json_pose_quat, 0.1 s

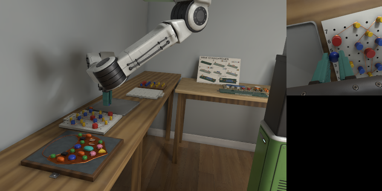R 713 -112 78, 1 0 -100, 6 100 0, 22. Base. Camera 279 904 431, 22 -94 -27, -97 -25 5
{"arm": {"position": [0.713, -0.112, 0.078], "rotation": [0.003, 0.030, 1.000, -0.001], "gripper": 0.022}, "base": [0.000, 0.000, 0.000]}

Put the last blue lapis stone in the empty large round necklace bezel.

{"arm": {"position": [0.701, -0.056, 0.078], "rotation": [-0.001, 0.037, 0.999, 0.001], "gripper": 0.000}}
